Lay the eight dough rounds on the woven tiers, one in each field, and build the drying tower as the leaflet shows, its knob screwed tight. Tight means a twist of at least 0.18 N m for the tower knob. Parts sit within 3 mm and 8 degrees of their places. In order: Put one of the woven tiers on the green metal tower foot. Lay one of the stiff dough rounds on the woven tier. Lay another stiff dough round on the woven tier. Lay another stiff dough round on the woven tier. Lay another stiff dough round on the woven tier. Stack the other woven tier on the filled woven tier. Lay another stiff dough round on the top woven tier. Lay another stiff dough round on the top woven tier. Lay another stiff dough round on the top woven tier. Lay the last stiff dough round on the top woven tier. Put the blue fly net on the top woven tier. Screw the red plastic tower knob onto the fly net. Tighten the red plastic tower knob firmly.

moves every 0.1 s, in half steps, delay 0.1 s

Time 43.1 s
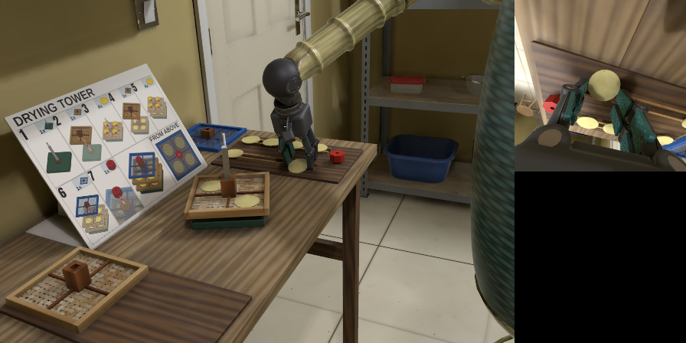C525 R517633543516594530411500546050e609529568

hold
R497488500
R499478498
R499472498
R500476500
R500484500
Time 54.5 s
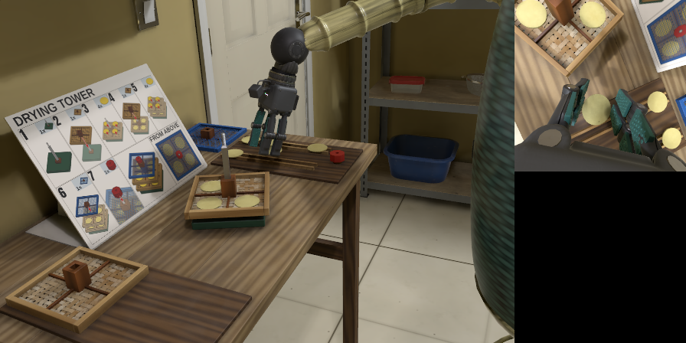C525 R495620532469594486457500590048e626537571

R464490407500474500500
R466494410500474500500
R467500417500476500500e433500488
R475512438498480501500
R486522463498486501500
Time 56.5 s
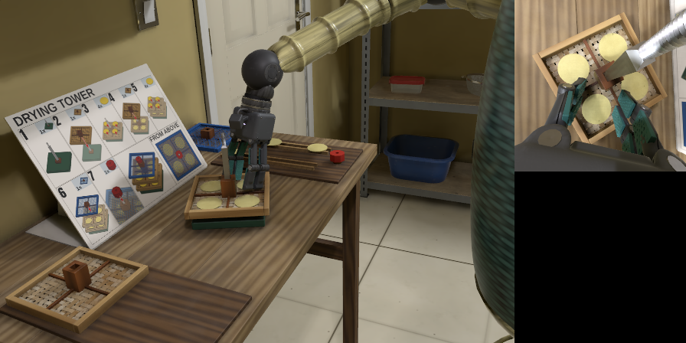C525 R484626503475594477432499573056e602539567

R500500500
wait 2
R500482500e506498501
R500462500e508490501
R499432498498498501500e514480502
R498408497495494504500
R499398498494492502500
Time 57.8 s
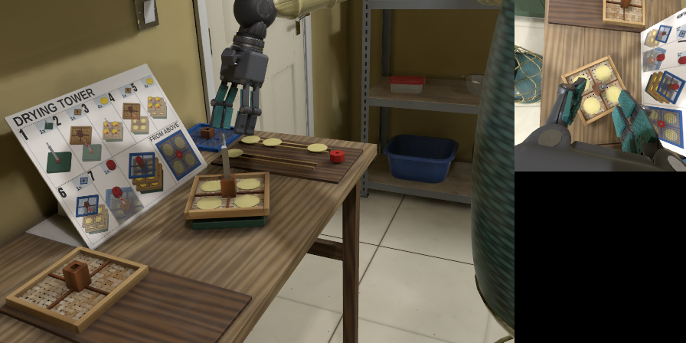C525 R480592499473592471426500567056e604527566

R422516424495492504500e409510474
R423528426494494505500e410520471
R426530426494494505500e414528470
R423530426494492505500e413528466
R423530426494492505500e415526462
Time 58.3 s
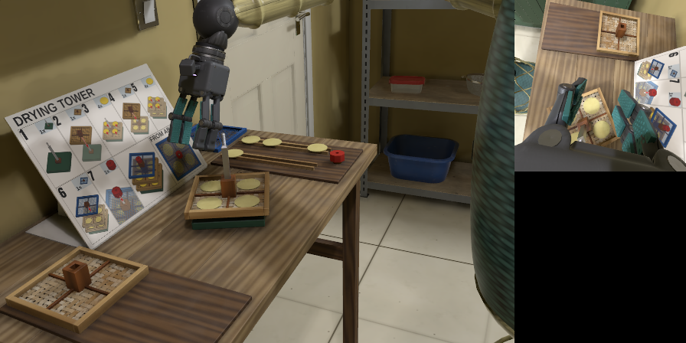C525 R460594481473589464422501562056e581530559

R423530426495494506500e418530459
R424532424496494505500e416530453
R424530424496492505500e419534451
R423532426494492505500e423536448
R424532427494494505500e425536444
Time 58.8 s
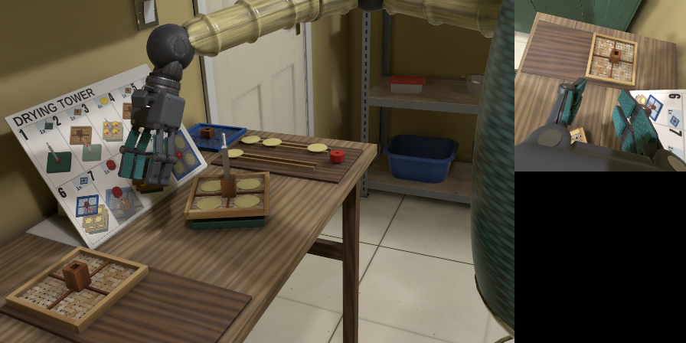C525 R440602461473587458417501556056e558538547

R424530427495494506500e428540442
R426532426495494506500e430540438
R428536429496494505500e435542439
R434540437496494505500
R453540455496496505500
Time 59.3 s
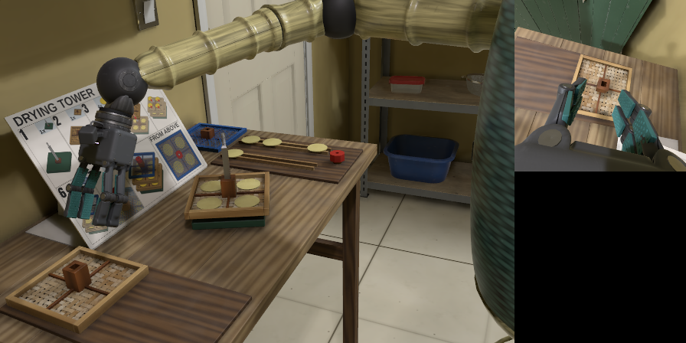C525 R420610441473584452413501550056e538548530

R474540472498498504500
R489526489
R496512498498500501500
R498504501
hold
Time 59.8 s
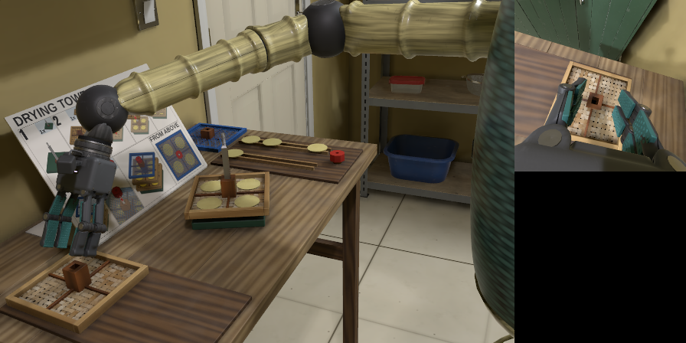C525 R413618434473582449412500548056e532555523

hold
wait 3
R503500500
hold
hold
R500500500
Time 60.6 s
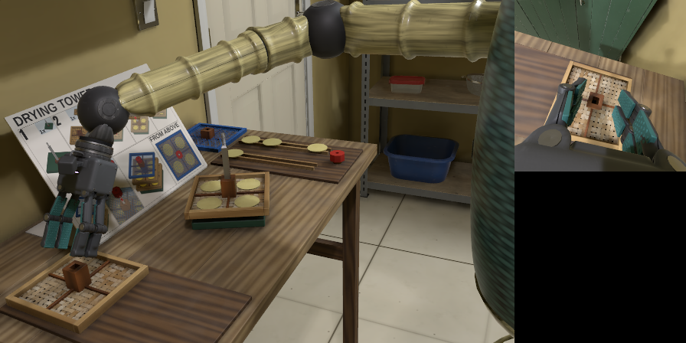C525 R413618435473582449412500548056e532555523

hold
R500504500
R502518496e499514498
R504532495501500502500e499520498
R504542495e502526499
R502540496
R502538496
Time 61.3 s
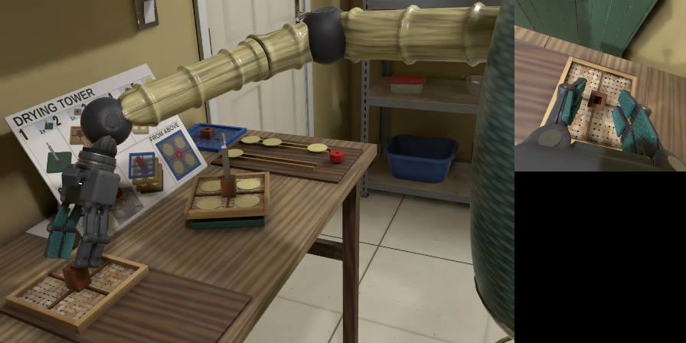C525 R413624434472582450412500548056e532559523

R502530499
R500516500
hold
hold
R500498500502500499460
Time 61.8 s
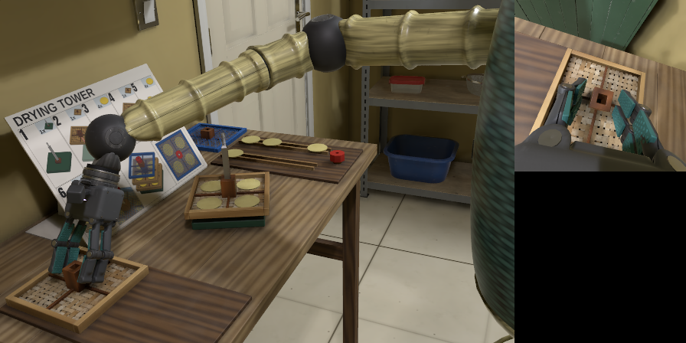C525 R414630433472582450412500548056e532562522

R500500500502500499460
R500500500500500500460
R502500499500500500460
R500498500500500500490
R500498500500500500490
R500498500500500500490
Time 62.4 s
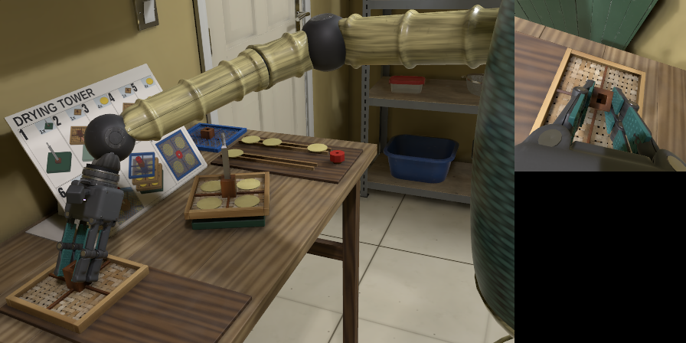C525 R414630434472582450412500548030e532561522

hold
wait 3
R500482500
R503462500500502500500e502484506
R509436508500510500500
R521420517500520500500
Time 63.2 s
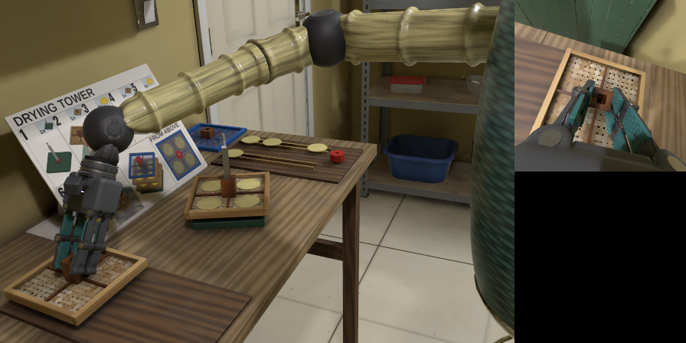C525 R414625434472582451413500549030e532559523

R537416535498526501500e539420548
R551426547498528501500e558424559
R559436558498528501500e563430560
R565446561499526498500e568434556
R566450563499528498500e573430552
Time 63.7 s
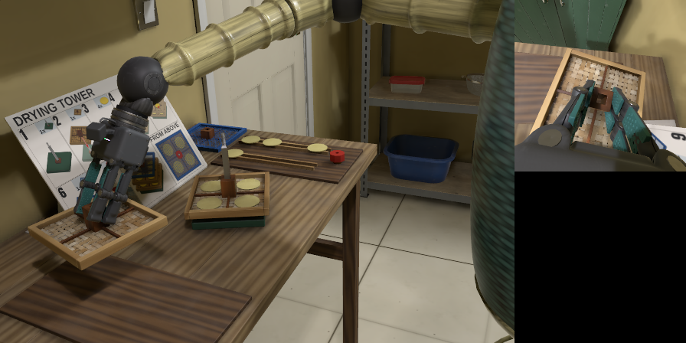C525 R426606445459582459428499569030e544540536

R566454563499528498500e574436547
R565452566500528500500e577440544
R567452567502528499500e579442540
R567452565500528497500e581446536
R566452563499528498500e580450532
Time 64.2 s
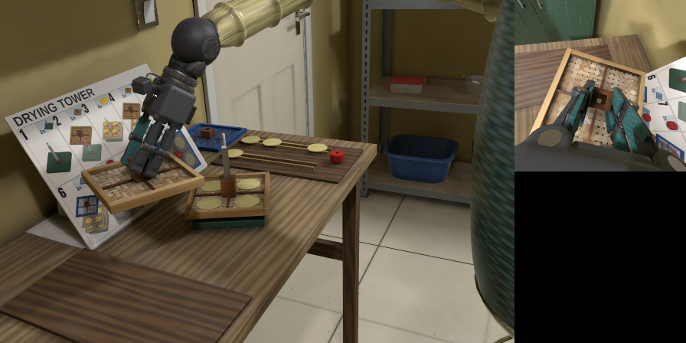C525 R444593463450582471449500586030e565522549

R567452565500528500500e583454530
R567454565502528499500e583458527
R566454563500528497500e581464524
R564452564499528498500e584466521
R565456566500530500500e585470518
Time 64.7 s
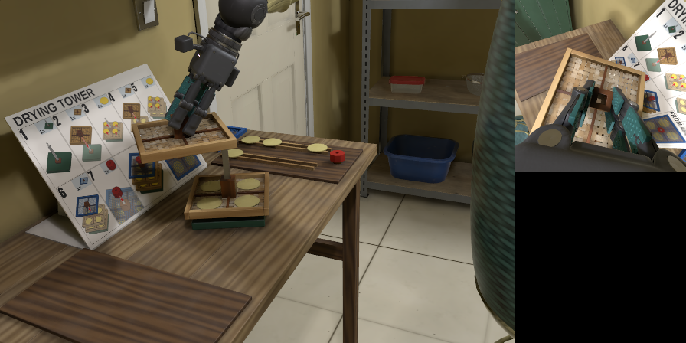C525 R462581480444582484473500596030e588510557

R565466566502530499500e582480518
R561496559502528499500
R551530549499526498500
R530548530499520498500
R511546514502514499500
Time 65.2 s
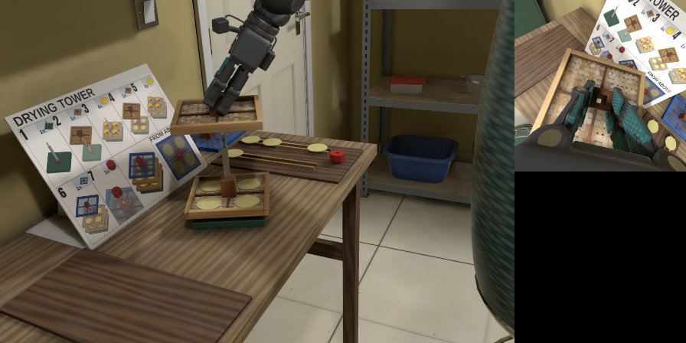C525 R477580495442582498498501600030e607507562

R501530502502508499500
R499514498
hold
hold
hold
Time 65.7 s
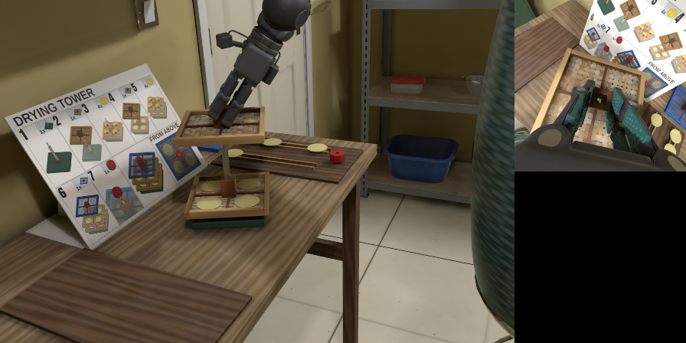C525 R478585496443582501503500600030e607509562

hold
hold
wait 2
R500498497
hold
hold
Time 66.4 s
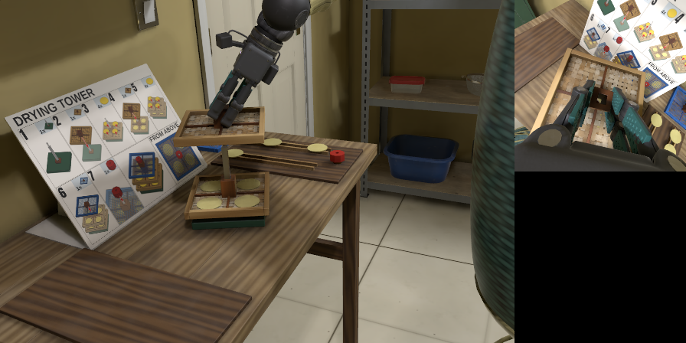C525 R478585496443582501503500600030e607509562

R499500498
R499502498
R500510500e497514502
R500518500501500502500
R498524501
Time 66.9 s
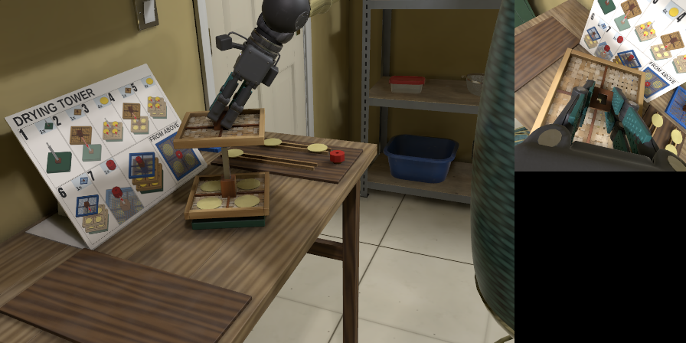C525 R478587495443582501503500600030e606510562

R500526500
R502526499
R502526499
R500526500
R500532500
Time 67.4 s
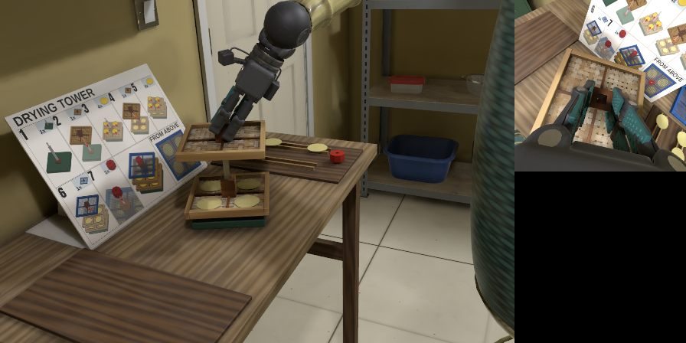C525 R478594496442581502503500600030e605513563

R499548498e485530504
R500562497e485540507
R500562500e488540507
R502552499e487534503
R502538499e492524503
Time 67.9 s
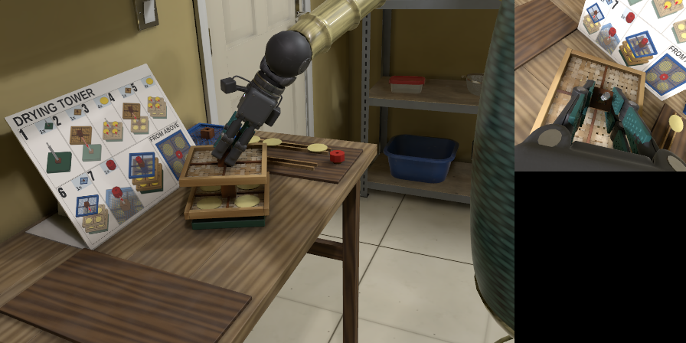C525 R478608496442582502503500600030e602521564

R500528497502500499520e491518502
Re496508501
R500502500500500500500
hold
R500500500
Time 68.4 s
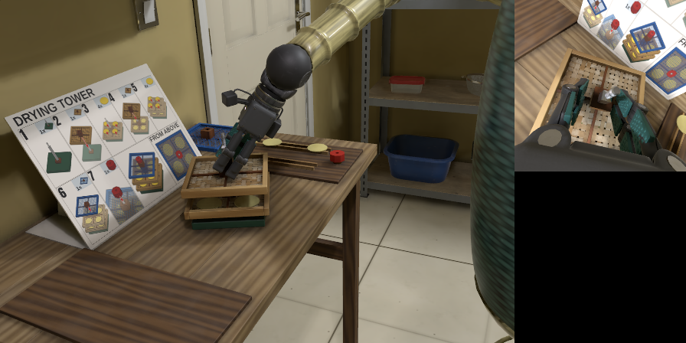C525 R478612496442582502503500600050e600525565

hold
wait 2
R500482500
R502460499
R509432498500500497500
R523420500500498493516
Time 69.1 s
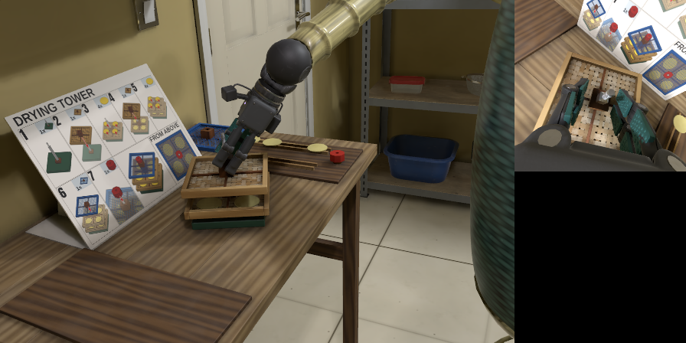C525 R478609496442582502503500600050e601523564

R548436514500498490500e557458502
R566468530500498490500e573484510
R544504564500500490500e565504513
R507528591500500490500e539516511
R479544601500498490500e516522508
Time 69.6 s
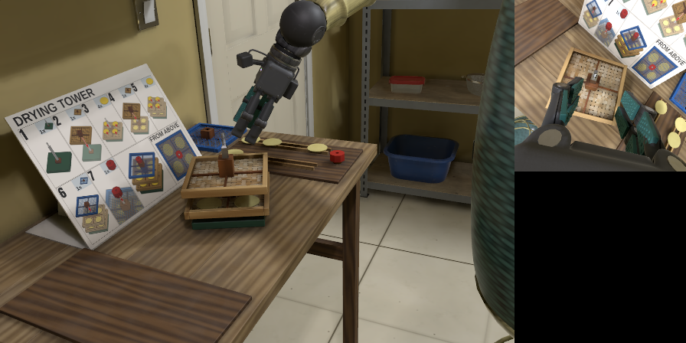C525 R489596503448585501502499600066e615514565

R469542602500498490500e502520506
R471540600500500490500e494522505
R471538597501500492500e488524504
R470540599501498492500e485524504
R470542599501498492500e480526503
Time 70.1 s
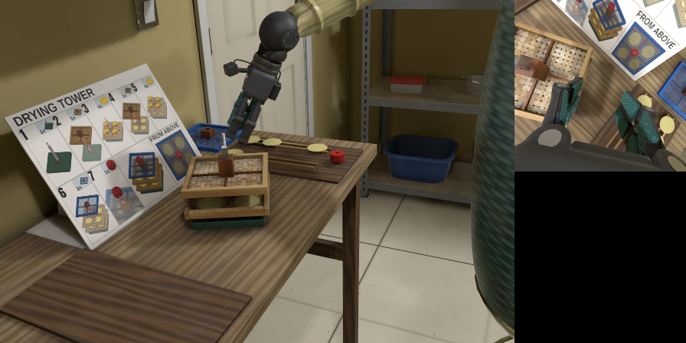C525 R482607530456590500500500600066e616521567

R471540600501500492500e476524501
R470540599501500492500e470528500
R471542593502500493500e467532500
R474546585502500493500e466532498
R482546562501500494500e469532499
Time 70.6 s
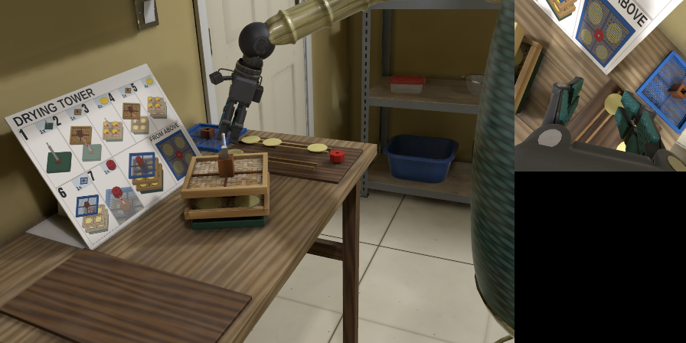C525 R473619556463593499499500600066e609528567

R490540536502500496500
R495526516502500499500
R497510502
R500502497
hold
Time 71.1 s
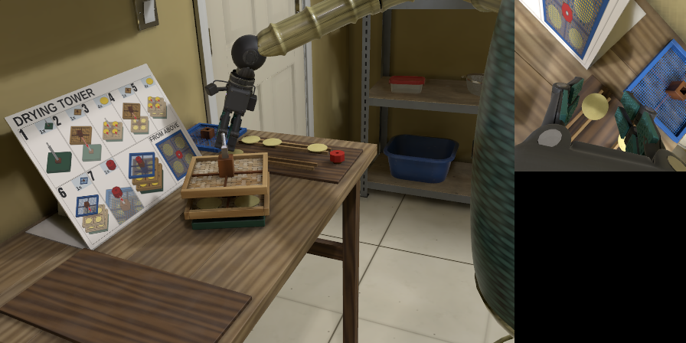C525 R470627566466594499498500600066e604534567

hold
hold
R498512497
R499524496
R499528496
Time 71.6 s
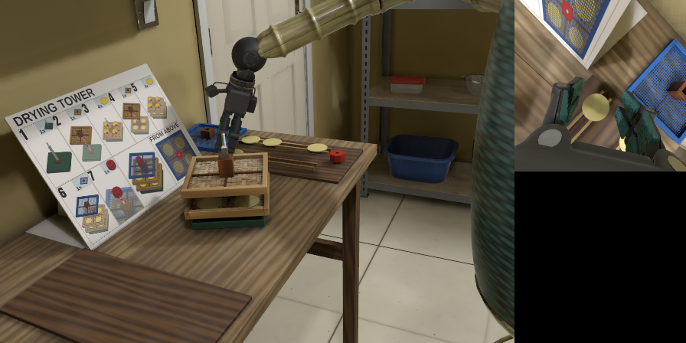C525 R470629566466594499498500600066e604534567

R499522498
R500512500
hold
hold
R500498500502500499483
hold
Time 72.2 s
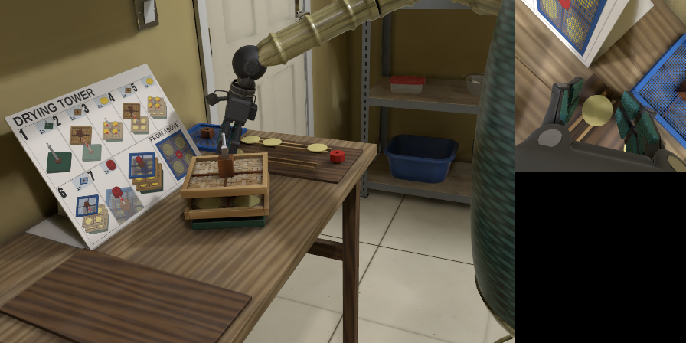C525 R470633565466594499498500600066e602536567

hold
hold
hold
hold
hold
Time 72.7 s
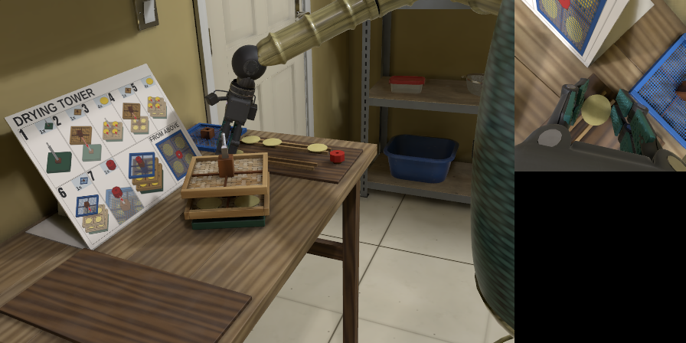C525 R470633566466594500498500600050e602535567

hold
R500482497
R501464494500498500500e511492501
R505444471500488500500
R511438441500478500500
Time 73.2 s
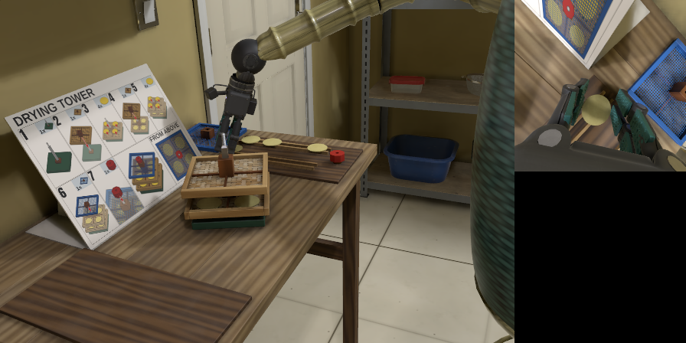C525 R470628565466594499497499600049e603534567

R514438419500472500500
R517446407499468498500e518480501
R519450403499468498500
R519452403497468500500
R519452400497468500500e505478496
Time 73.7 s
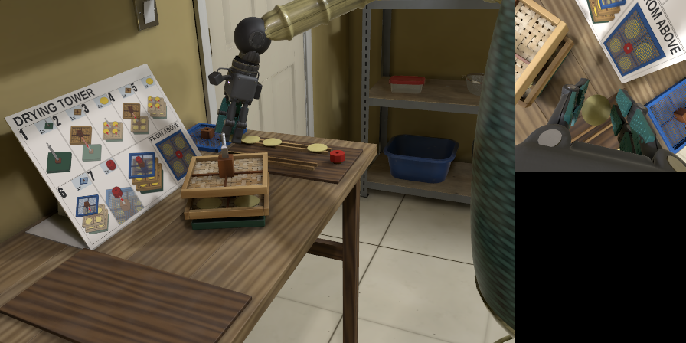C525 R475613542467594491471499596049e608527567

R519454397499468498500e503484498
R518460395499468498500e495488496
R518468395497468500500e492488496
R521488399498468501500e486494495
R520508404500470500500e479502496
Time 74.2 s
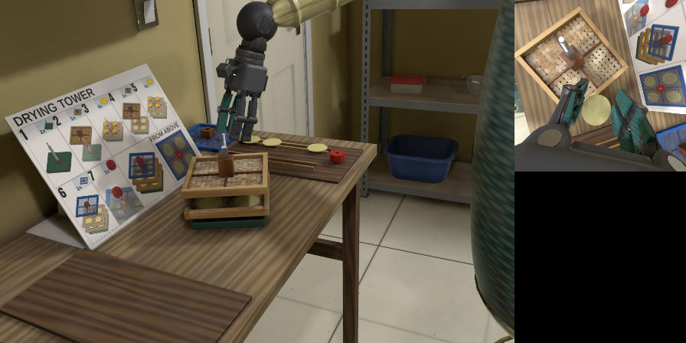C525 R481603515471594481444499583049e608522566

R515528431499476498500
R508536461499482498500
R503528485
R501512494
R500502497
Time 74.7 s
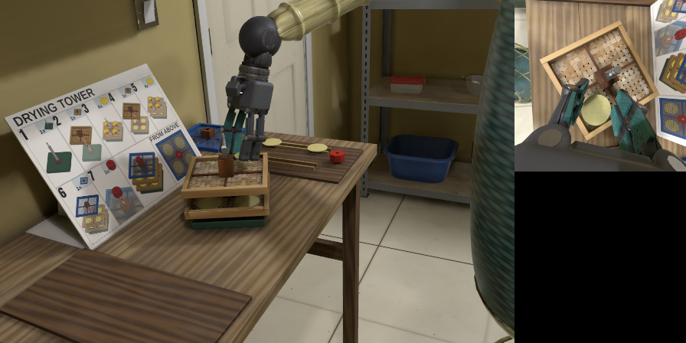C525 R484609503475594477432500573049e604524565

hold
R500502500
hold
hold
hold
R500508500
